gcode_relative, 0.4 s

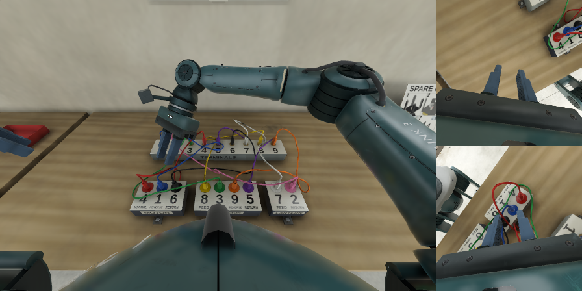R 356 139 137, -52 37 -77, 66 74 -9, 30. L 326 420 209, 25 -22 -94, -67 -74 0, 30. Base. Head 0 46. Camera 110 0 432, 70 0 -72, 0 -100 0

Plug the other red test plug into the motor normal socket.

T1 G91 G1 X5.1 Y-78.3 Z36.8 A-7.4 B-3.0 C-13.0 S29.5
